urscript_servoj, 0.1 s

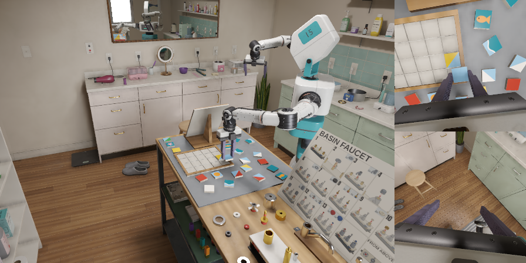R joints 149 23 -133 90 -60 104 -49, 441 -283 337, 0 -50 -87, -100 0 0, 128. L joints 113 76 -122 99 95 -80 -24, 421 449 55, -1 -1 -100, -70 -71 1, 46. Torso joints 373. Base. Camera 101 1706 850, 33 -83 -45, -93 -38 1
servoj([2.5982, 0.3995, -2.3248, 1.5750, -1.0435, 1.8107, -0.8502]) # right
rq_move(0) # right
servoj([1.9756, 1.3246, -2.1246, 1.7211, 1.6531, -1.4024, -0.4193]) # left
rq_move(163) # left
set_torso([0.373])
set_base([0.000, 0.000, 0.0000])

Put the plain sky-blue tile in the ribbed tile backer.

servoj([1.9470, 1.3100, -2.1248, 1.6622, 1.6464, -1.3743, -0.4659]) # left
rq_move(182) # left
